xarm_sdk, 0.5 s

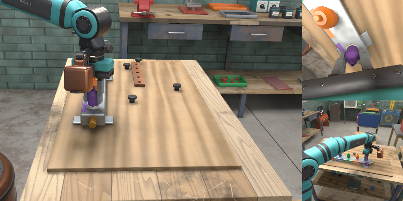R 676 -288 87, 0 0 -100, 97 -25 0, 31. Camera 789 -1308 525, 5 92 -40, 100 -4 5
arm.set_servo_cartesian([676.2, -288.3, 87.5, -180.0, 0.2, 75.7])
arm.set_gripper_position(240)

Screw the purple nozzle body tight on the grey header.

arm.set_servo_cartesian([675.7, -287.4, 87.0, -179.9, 0.3, 17.0])
arm.set_gripper_position(197)
